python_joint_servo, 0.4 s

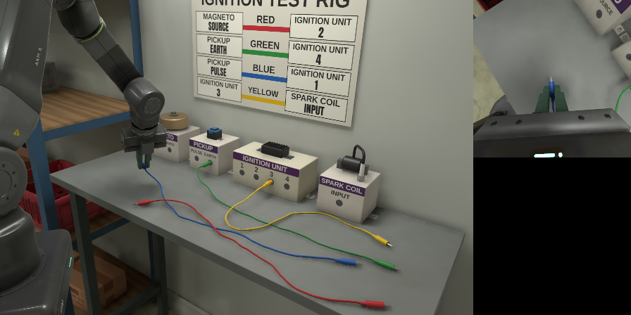R joints -53 38 98 33 32 -74, 340 382 75, -6 39 -92, 99 16 0, 10. Torso joints 469. Camera 312 -665 496, 26 89 -37, 96 -27 2
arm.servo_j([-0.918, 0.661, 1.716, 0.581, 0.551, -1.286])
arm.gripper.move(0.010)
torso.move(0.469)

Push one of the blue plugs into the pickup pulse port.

arm.servo_j([-0.946, 0.717, 1.652, 0.238, 0.374, -0.430])
arm.gripper.move(0.000)
